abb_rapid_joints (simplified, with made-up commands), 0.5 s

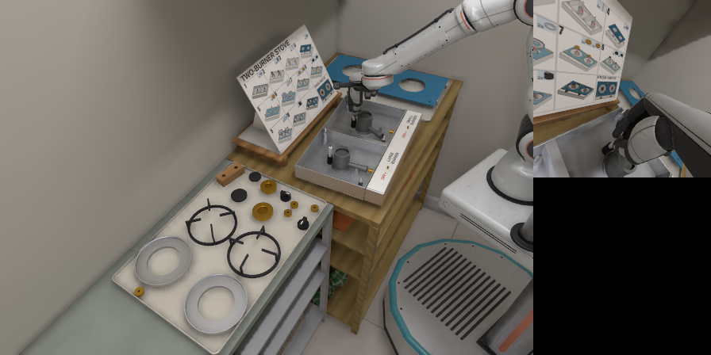R joints -24 14 119 -76 48 96, 615 105 97, 9 -5 -99, 79 -60 10, 0, tips 21 56 176, 34 78 178, 9 77 178, -14 60 80, -31 60 72. Torso joints 494. Base. Camera -181 983 942, 61 -36 -71, -58 -81 -8
MoveAbsJ [-23.8,14.4,119.0,-75.9,48.4,96.4], v10, fine, tool0;
g_MoveTo 0.0;
Set_thumb [21.4,56.3,176.4];
Set_index [33.9,77.7,178.0];
Set_middle [9.3,77.5,177.6];
Set_ring [-14.1,60.2,79.5];
Set_little [-31.2,59.8,72.4];
Set_torso [493.8];
Set_base [0.0,0.0,0.0];

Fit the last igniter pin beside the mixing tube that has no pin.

MoveAbsJ [-23.8,15.7,119.6,-77.6,47.5,99.4], v30, fine, tool0;
Set_thumb [22.4,64.7,174.0];
Set_index [32.7,72.8,176.4];
Set_middle [8.9,73.4,175.5];
Set_ring [-14.2,60.5,79.1];
Set_little [-30.7,59.7,72.5];
Set_base [-0.1,0.1,0.0];
